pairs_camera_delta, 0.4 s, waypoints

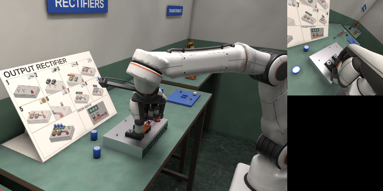R -16 122 807, -7 93 36, 11 -36 93, 0, tips 23 52 154, 26 80 157, 9 64 90, -14 60 80, -31 59 73. Base. Camera 476, 6 -93 -36

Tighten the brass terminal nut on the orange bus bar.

position x=+2 y=-1 z=+0 rotation rx=+1.6 ry=-27.6 rz=-10.8 grip=+3 thumb thumb_x=+0 thumb_y=-1 thumb_z=+0 index index_x=-1 index_y=+4 index_z=-1 middle middle_x=+0 middle_y=-2 middle_z=+11 ring ring_x=+0 ring_y=-2 ring_z=+8 little little_x=+0 little_y=-2 little_z=+6 | base forward=-1 left=+0 turn_left=+0.0
